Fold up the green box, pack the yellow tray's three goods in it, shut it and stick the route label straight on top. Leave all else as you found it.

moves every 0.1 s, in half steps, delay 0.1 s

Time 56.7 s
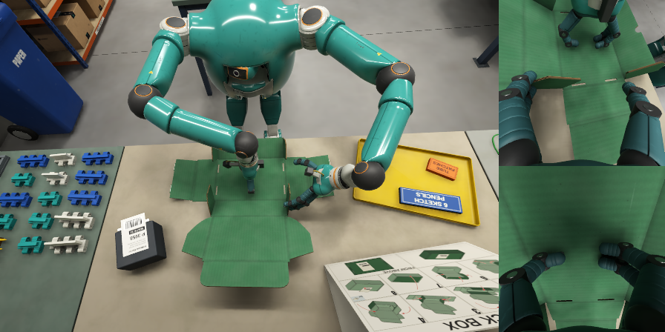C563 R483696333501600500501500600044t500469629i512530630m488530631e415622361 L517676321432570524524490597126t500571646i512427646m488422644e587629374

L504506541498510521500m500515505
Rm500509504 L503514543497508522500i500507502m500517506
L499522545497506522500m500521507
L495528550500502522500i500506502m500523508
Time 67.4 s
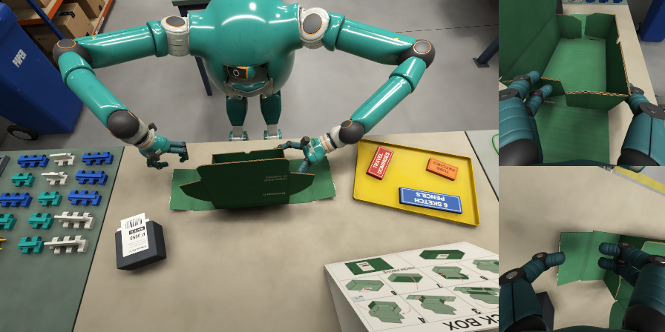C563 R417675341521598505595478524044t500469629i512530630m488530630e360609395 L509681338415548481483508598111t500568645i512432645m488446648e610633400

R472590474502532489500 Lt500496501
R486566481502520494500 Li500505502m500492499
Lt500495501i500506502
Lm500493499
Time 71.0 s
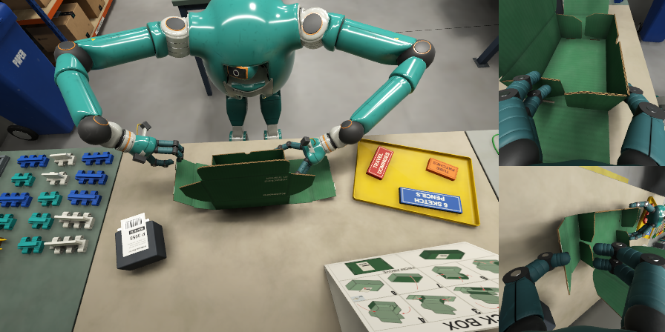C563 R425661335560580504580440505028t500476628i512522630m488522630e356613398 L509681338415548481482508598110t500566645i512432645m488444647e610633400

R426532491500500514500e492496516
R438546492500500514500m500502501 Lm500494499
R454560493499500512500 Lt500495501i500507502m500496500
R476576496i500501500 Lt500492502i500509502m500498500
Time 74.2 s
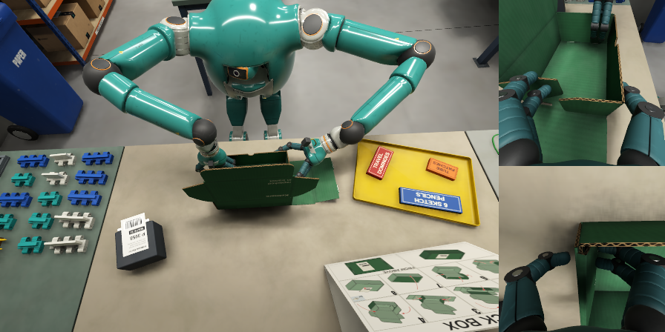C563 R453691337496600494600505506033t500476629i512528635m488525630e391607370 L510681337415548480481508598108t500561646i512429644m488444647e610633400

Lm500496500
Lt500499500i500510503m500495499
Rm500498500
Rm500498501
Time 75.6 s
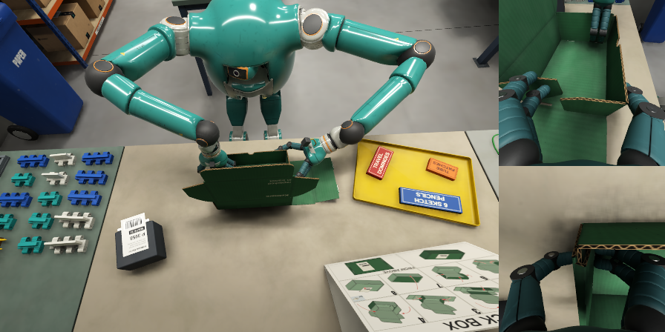C563 R453693336494600492600507506023t500484630i512524631m488523630e392608369 L510681337415548480481508598111t500564645i512428644m488443647e610633400

hold
Rt500501500
Rt500501500
Rt500498499i500498499m500499500
Rt500503497i500494498m500495498
Rt500509494i500489496m500490496
Rt500513491i500486494m500487494
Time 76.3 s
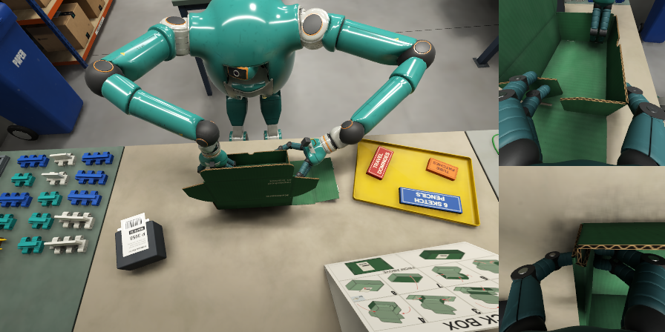C563 R453693336494600492600507506019t500486628i512522630m488521630e392608369 L510681337415548480481508598111t500564645i512428644m488443647e610633400

Rt500510494
Rt500508496i500491496m500491497
Rt500508497i500492497m500492498
Rt500509496i500491497m500491498
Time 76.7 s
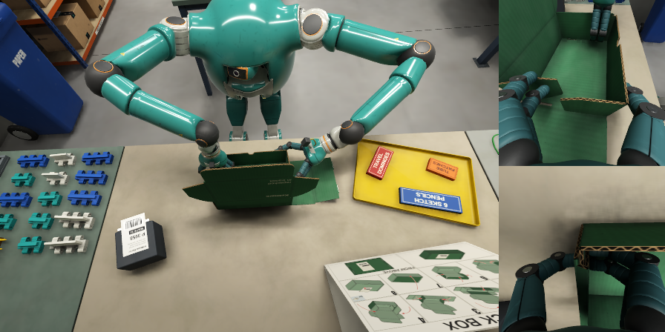C563 R452693336494600492600507506005t500492625i512515628m488514627e392608369 L510681337415548480481508598112t500564645i512428644m488442647e610633400

R499500497t500510495i500490496m500490496
R497502498t500511494i500489496m500489496
R492502497t500512493i500488495m500489495
R491504496i500488494m500488494
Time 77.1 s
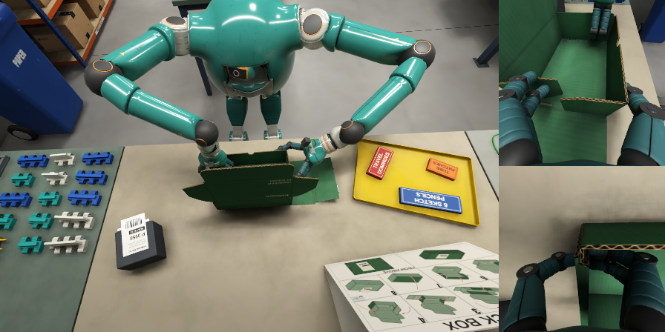C563 R452693336494600492600506506005t500493626i512515630m488514629e392608369 L510681337415548480481508598112t500564645i512428644m488442647e610633400

R489504498i500487493
R488504499
R488504499
hold
hold
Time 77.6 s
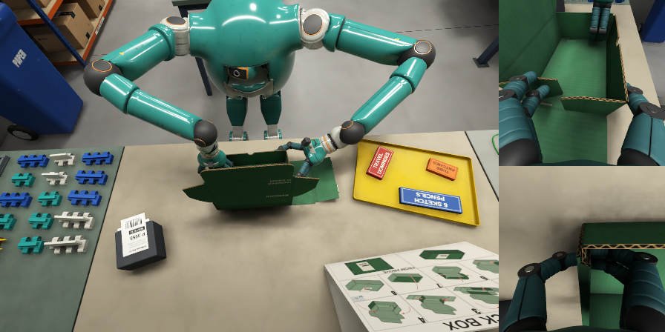C563 R452692336495600492600506506004t500494627i512516630m488515630e391608370 L510681337415548480481508598112t500564645i512429644m488442647e610633400

L505502503
L508476506
L508454506
L507446504
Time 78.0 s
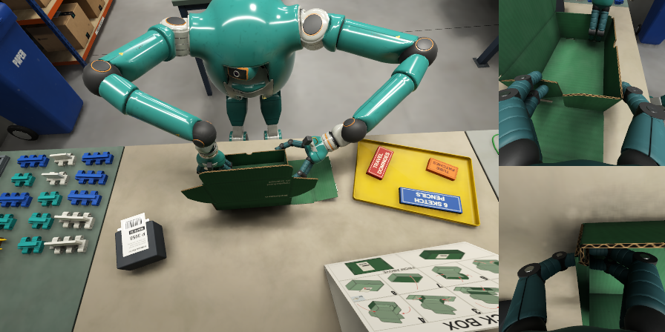C563 R451692336494600492600506506004t500494627i512515630m488515630e390608370 L511677338415550482481503598109t500564645i512436646m488440647e611631401

L503466502m500498500
Li500500501
Li500499500
Lt500501500
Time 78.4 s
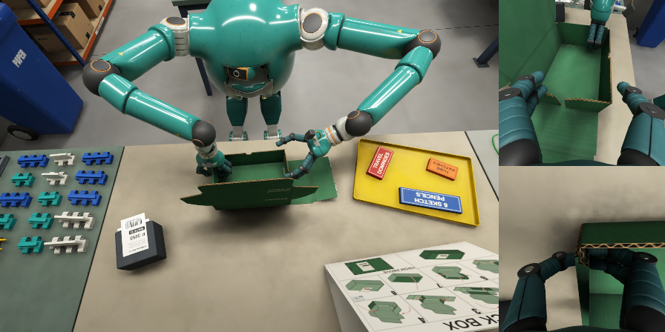C563 R450692336494600492600506506004t500493627i512515630m488515629e390608370 L511671339415550483480501598108t500563645i512437647m488438647e611628402

hold
R500500500500500500500 L500500500
hold
Li500501500
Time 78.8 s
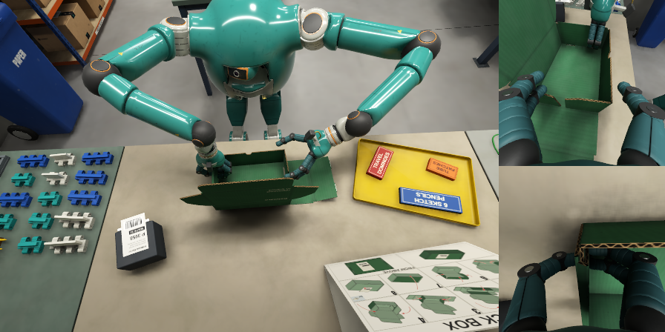C563 R450692336494600492600506506004t500493627i512515630m488515630e390608370 L511671339415550483480501598109t500564645i512437647m488438647e611628402

hold
hold
hold
L501502498
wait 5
L501502503
hold
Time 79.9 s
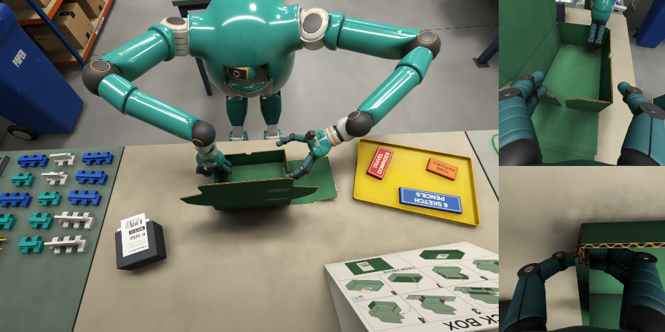C563 R450692336494600492600506506004t500493627i512515630m488515630e390608370 L511671338415550483480501598109t500564645i512438647m488438647e611628402

L499500502
hold
L500500500
L500498500498500499500t500495500i500504500m500504500
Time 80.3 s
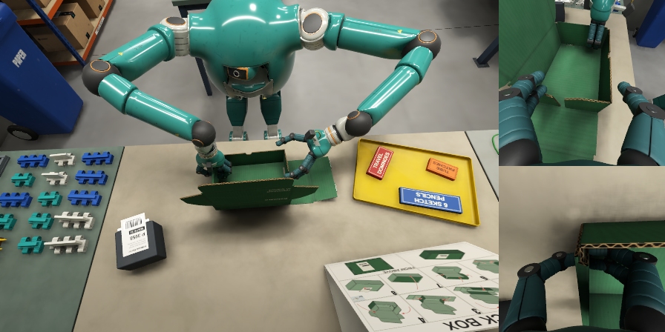C563 R450692336494600492600506506004t500493627i512515630m488515630e390608370 L511671339415550483480501598109t500564645i512438647m488438647e611628402

L494492494487506498500t500488500i500512500m500512500
L490484491475514498500t500488500i500512500m500512500
L486480488469518496500t500491500i500512500m500512500
L485480490467518495500t500495500i500512496m500512496
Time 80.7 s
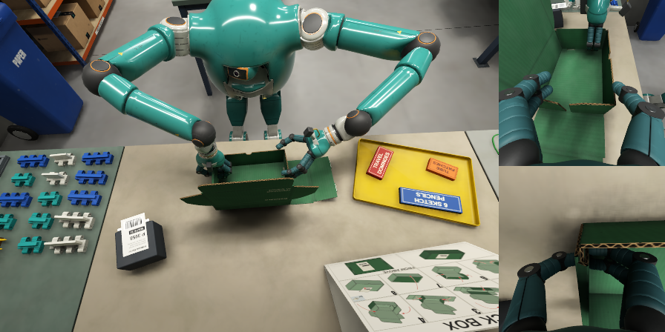C563 R450692336494600492600506506004t500493627i512515630m488515630e390608370 L510669338415549482487513598087t500553645i512449647m488449647e611628402

L485478490469518496500t500496500i500505500m500505500
L486478488469518496500t500495500i500505497m500505497
L488480489469518496500t500492496
L488480489467518495500t500497500i500507498m500507498
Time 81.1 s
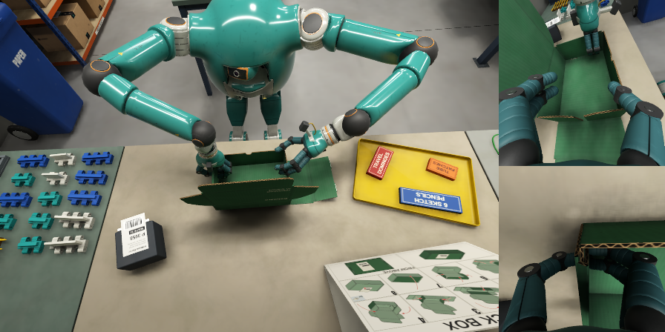C563 R450692336494600492600506506004t500493627i512515630m488515629e390608370 L507664335414548482501537593073t500548645i512458644m488458644e610630399

L485480490469518496500t500500501i500501499m500501499
L483480489469518496500t500497500i500501500m500501500e490502483
L485480487469518496500t500485498i500507499m500507499
L482480488469518496500t500497497i500499500m500499500
